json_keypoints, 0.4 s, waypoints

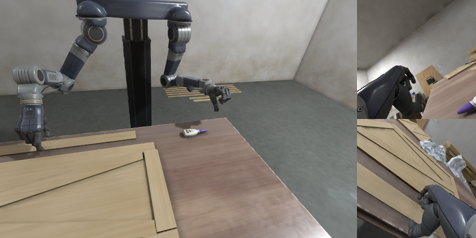R 493 -394 18, 0 0 -100, 100 0 0, 39, tips 15 10 115, 15 84 117, 6 44 75, -10 40 66, -22 39 59. L 506 286 106, 89 -7 -45, -46 0 -89, 17, tips 17 -25 107, 17 -70 107, 6 -43 74, -10 -40 66, -21 -39 60. Camera 1094 -105 490, -78 27 -56, 28 96 7
{"right": {"points": [493.3, -393.8, 137.9, 463.3, -393.5, 18.0, 522.5, -393.6, 17.8], "thumb": [15.4, 9.6, 115.4], "index": [15.2, 84.1, 116.5], "middle": [6.0, 43.6, 74.5], "ring": [-9.7, 39.8, 66.4], "little": [-21.5, 38.7, 59.3]}, "left": {"points": [399.7, 294.8, 160.0, 498.0, 286.3, 89.2, 514.7, 286.4, 121.9], "thumb": [17.0, -24.8, 106.8], "index": [17.1, -69.5, 107.2], "middle": [6.0, -43.4, 73.9], "ring": [-10.1, -40.0, 66.3], "little": [-21.2, -39.3, 59.8]}}

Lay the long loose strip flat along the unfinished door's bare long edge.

{"right": {"points": [492.3, -394.5, 120.2, 466.9, -394.4, 0.1, 518.7, -394.4, 0.3], "thumb": [16.4, 15.1, 106.7], "index": [16.2, 78.1, 107.6], "middle": [6.1, 43.9, 74.7], "ring": [-9.7, 39.8, 66.2], "little": [-21.3, 38.7, 59.2]}, "left": {"points": [400.7, 294.2, 159.6, 498.7, 285.7, 88.5, 515.8, 285.8, 121.8], "thumb": [16.8, -24.5, 107.1], "index": [17.1, -69.6, 107.3], "middle": [6.1, -43.4, 73.6], "ring": [-10.3, -40.1, 66.2], "little": [-20.9, -39.3, 60.2]}}
